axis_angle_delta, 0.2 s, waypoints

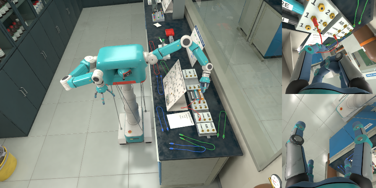R 401 -120 1186, 0 0 -100, 0 100 0, 126, tips 0 -73 123, 72 0 123, 0 72 123, -72 0 123. L 287 693 1023, 68 -24 -69, 17 97 -16, 0, tips 0 -16 98, 20 0 123, 0 16 73, -20 0 123. Base. Camera 1345 229 2226, -67 -5 -74, 3 100 -8

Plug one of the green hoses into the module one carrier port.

right position: 0.0 0.0 0.0; thumb: 0.0 0.0 0.0
left position: -0.6 1.1 -0.3; rotation: 0.73 -0.16 -0.66 13.5; thumb: 0.0 -0.7 -1.3; index: 0.1 0.0 -0.1; middle: 0.0 0.1 0.5; ring: 0.0 0.0 0.0
